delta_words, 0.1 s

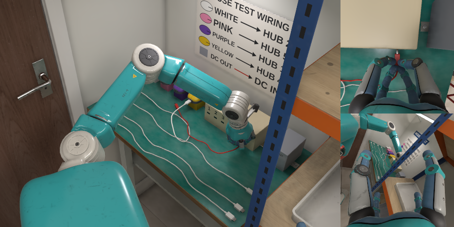R 206 632 315, -17 15 97, 98 9 16, 126, tips 0 -73 123, 72 0 123, 0 72 123, -72 0 123. L 235 957 882, 21 96 19, 98 -21 -2, 5, tips 0 11 121, 13 0 122, 0 -7 122, -7 0 121. Base. Camera 1011, 0 68 73, 100 0 0

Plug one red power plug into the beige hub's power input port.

R right 0 L right 4 away 3 tipaway 0 close 5t500476482i464500468m500534467r533500468 B500500500
